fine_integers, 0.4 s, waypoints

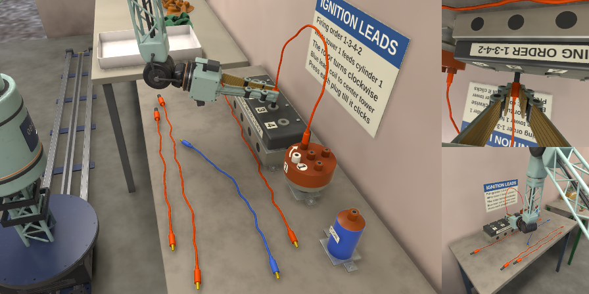R 922 -285 164, 94 -26 -22, 27 96 0, 19. Camera 539 -1132 712, 20 74 -64, 97 -26 0
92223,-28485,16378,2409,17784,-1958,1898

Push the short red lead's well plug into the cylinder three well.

92222,-28487,16078,2409,17779,-1957,0
